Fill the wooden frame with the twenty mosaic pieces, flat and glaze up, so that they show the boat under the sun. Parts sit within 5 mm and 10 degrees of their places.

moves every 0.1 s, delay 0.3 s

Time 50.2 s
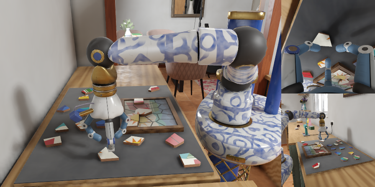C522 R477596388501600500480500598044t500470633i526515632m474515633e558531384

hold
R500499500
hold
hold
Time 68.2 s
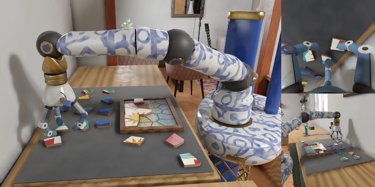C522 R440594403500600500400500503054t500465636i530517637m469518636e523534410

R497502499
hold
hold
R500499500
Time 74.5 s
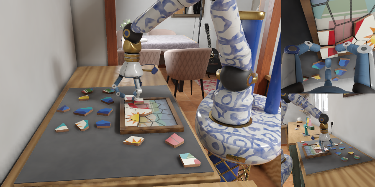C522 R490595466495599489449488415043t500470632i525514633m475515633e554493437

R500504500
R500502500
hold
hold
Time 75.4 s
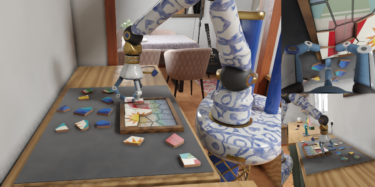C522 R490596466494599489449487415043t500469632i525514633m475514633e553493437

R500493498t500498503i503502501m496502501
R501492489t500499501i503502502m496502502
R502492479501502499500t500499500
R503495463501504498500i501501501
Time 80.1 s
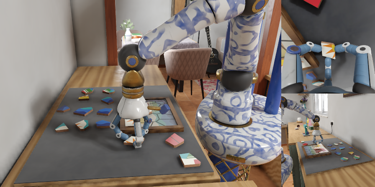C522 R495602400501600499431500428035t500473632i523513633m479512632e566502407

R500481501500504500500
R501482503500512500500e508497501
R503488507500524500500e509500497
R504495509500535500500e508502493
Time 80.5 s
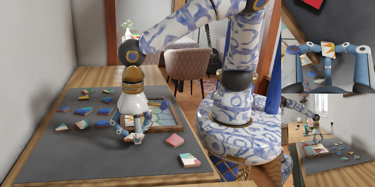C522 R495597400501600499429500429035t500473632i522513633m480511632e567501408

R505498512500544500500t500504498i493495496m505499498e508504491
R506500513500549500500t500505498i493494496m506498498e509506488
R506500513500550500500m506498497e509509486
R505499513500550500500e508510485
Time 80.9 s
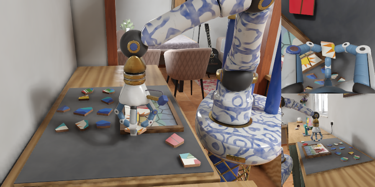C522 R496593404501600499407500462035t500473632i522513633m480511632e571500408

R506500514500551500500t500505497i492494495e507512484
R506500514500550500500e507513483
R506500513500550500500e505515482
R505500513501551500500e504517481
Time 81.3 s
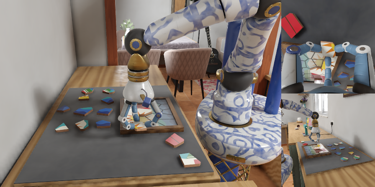C522 R499593410500600498410501544034t500473633i523513633m481511632e575504400

R506500513501551500500e502518482
R506500513500550500500e501519483
R506502513500548500500e499520483
R505503512501544500500e497519485
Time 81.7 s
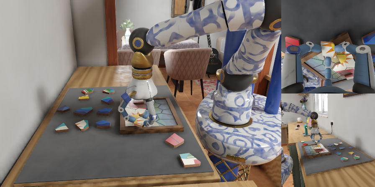C522 R501593415500600499456501590034t500473632i523513633m481511632e577509395

R504504509501536499500e496515488
R503503506500525500500m505499498e496511493
R501503504500513500500e498507496
R501502502500505500500
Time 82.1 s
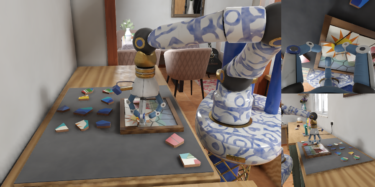C522 R503594420500600500527500596034t500473632i523513633m481511632e577519387

Rt500503498i494495496m502500500
hold
R500500500500500500500
Ri493494496
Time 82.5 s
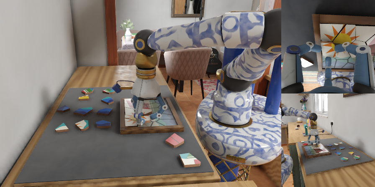C522 R504595421500600500539500592034t500473632i523513633m481511632e576520385

hold
hold
R500500500500502500500
R501500499500504499500
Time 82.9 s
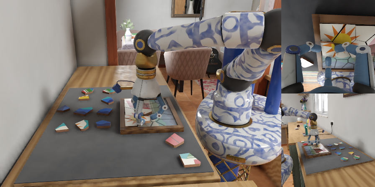C522 R504595421500600500539500592035t500472632i523513633m481512632e576520385

R501500498501506499500
R501501498501506500500
R501502498500505500500
R501504499
R500505500
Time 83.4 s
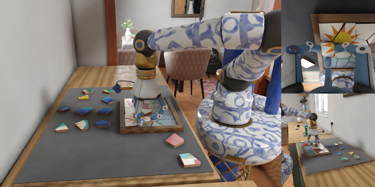C522 R504595421501600500544499590035t500472632i523513633m481512632e576521385

R500506500
R500505500
hold
hold
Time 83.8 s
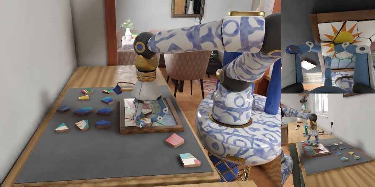C522 R504597420501600500548499588035t500472632i523513633m481512632e576523384

R500500500i495495496m501500499
Rt500502500i498498499
Rt500499500i501500500m499500500
Ri501501500m499501500
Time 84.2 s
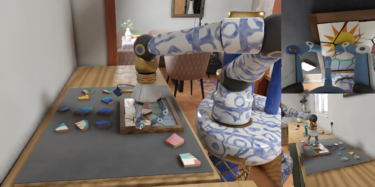C522 R504598420501600500548499588035t500472632i523513632m481512632e576523384

Rt500498500i502501500m498501500
Rt500498500m495503500
Rt500499500
Ri501501500
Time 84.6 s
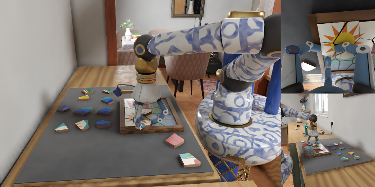C522 R504598420501600500548499588037t500471632i524513633m480512632e576523384

Rt500501500
R500499500
R500498500
R500495500
R499492501
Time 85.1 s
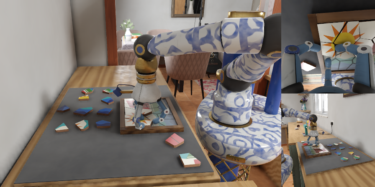C522 R504598420501600500548499588042t500470632i525514633m476515632e576523384

R494490506500499500500
R486490514500498500500
R473493526500496499500e466495511
R461497537500493500500e450497517
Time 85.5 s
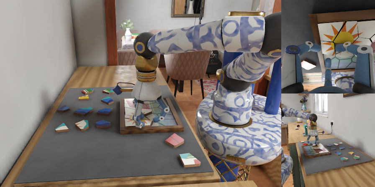C522 R504596420501600500548500588042t500471632i525514633m475515632e575521385

R453500545500492500500e442498524
R450500549500492500500e441500530
R448500550500491501500e441504536
R448500550500491501500e445508539
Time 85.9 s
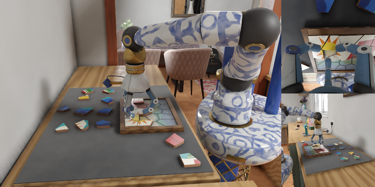C522 R491593433502600500541499591042t500471632i525514633m475515632e556520392

R448500551500491502500e447511543
R448501551499491502500e450515547
R449503549499492502500e455518551
R450505548500492502500e459522555
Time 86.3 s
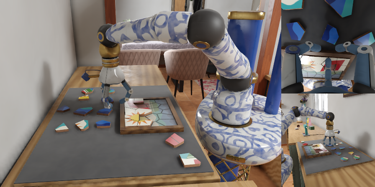C522 R472593451502600500531499595042t500471632i525515633m475515632e537522404

R457508542500492502500e467523551
R466511534499494502500e475523544
R477510521499496502500e485517530
R487508511e493509516
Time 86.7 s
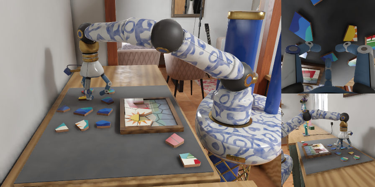C522 R448594475502600500517500598042t500471632i525515633m475515632e513533432

R494505504
hold
hold
hold
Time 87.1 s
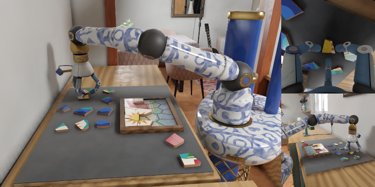C522 R440598483501600499512501599042t500471632i525515633m475515632e509538441

hold
R500500499t500501500i499500500
R500502499500499500500t500503499i496498498m503498499
R500504498t500501500i499500500m500499500
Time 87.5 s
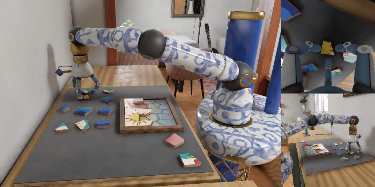C522 R440598483500600499512501599042t500471632i525515633m475515632e509538441

R500505499t500502499i497498499m503498499
R501504499t500499501i501500501m500500501
R501503500t500502500i497498499m503498499
R500502500t500500501i500500501m500500501
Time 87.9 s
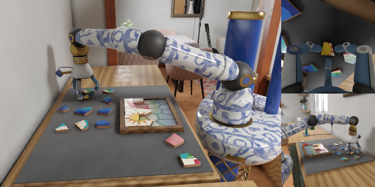C522 R440600483500600499512501599038t500473632i523514632m477513632e509538440

hold
Ri501501501
R500500499
hold
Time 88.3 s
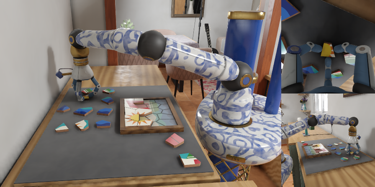C522 R440601483500600499512501599036t500474633i522513633m478513633e509538440

hold
Rt500502500i499499500m501499500
Rt500506500i496497500m504497500
hold
Ri496497500m505498500
Rt500498500i495497500m501500500
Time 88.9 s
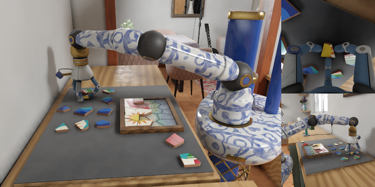C522 R440601483500600499512501599035t500474633i522513633m478513633e509538440

Rt500500499i498499499m502499499
Rt500502498i495498497m505497497
hold
Rt500503498i496498497
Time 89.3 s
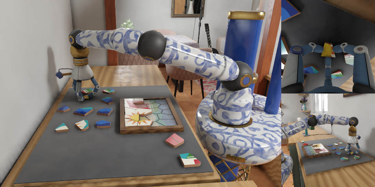C522 R440601483500600499512501599029t500477633i519511634m480511633e509538440

R500497500i495497497m506497497
R500491500
R502485499500502500500
R506482496500504500500
R516485487501512500500
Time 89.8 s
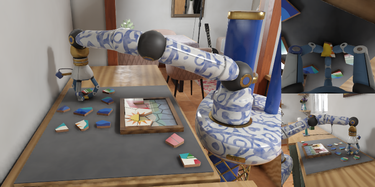C522 R440600483500600499512501599028t500477632i519511633m481511633e509538440

R528490477501522500500
R541495466500531500500t500504498e527483447
R550498459500538499500t500505497i494497496m506497496e534486440
R554498455500542499500i493496496m507496496e540488441
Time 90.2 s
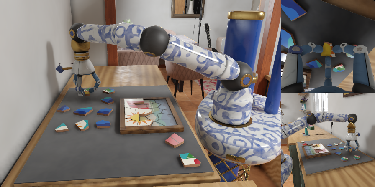C522 R443594480500600500520500598028t500477633i519510633m481511633e512534436

R556499454500543499500e545493444
R557499454500543499500e548499447
R556499453500543498500m506496496e550504450
R555500454500543498500e552510454
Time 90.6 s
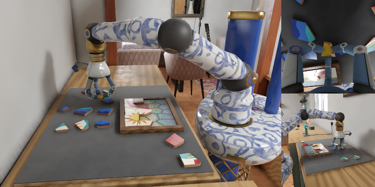C522 R465593462499600499572502569028t500477632i519510633m482511633e531526407

R553502456500541498500e553515458
R547503462500536498500e548518466
R538504469500529498500
R524504480500519499500
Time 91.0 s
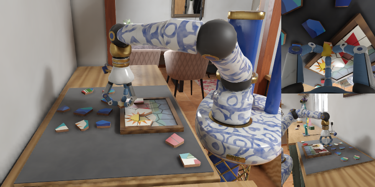C522 R488593442499600499599501514028t500477632i519510633m482511632e554529387

R513503489500511499500
R505502495
Rt500504498i495497497m504497497
R500500500500500499500
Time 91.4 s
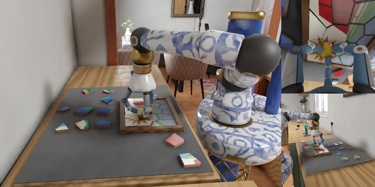C522 R502595431499600499597501478028t500477632i519510633m482511632e566535379

hold
hold
hold
R500500499499501500500
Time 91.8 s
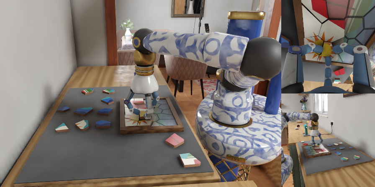C522 R503595430501600499597499475028t500477633i519510633m482511632e566535379

R500501498499502499500
R500502499499502499500
R500503499
R500504499
R500505500
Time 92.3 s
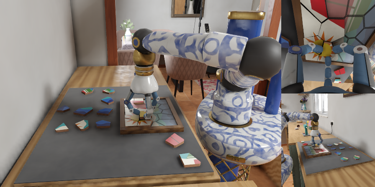C522 R503596429502600498596498474028t500477633i519510633m482511632e566535379

hold
R500501500
hold
hold
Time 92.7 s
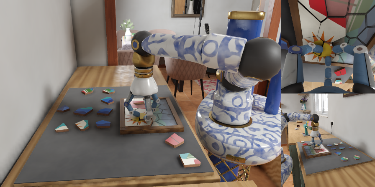C522 R503597429502600498596498473028t500477633i519510633m482511632e566535379

Ri496497498m503497499
Rt500502499i498499499m501499499
Rt500499500i501500500m499500500
Rm499501500
Rt500498500i502501500m498501500
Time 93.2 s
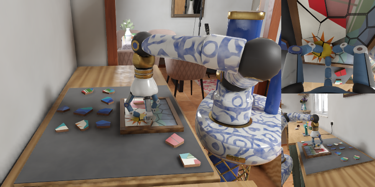C522 R503598429502600498596498473028t500477633i519510633m481511633e566535379

Rt500495500i505503500m496503500
Rt500491501i509506501m491505501
Rt500491503i509506504m490506504
Ri507505503
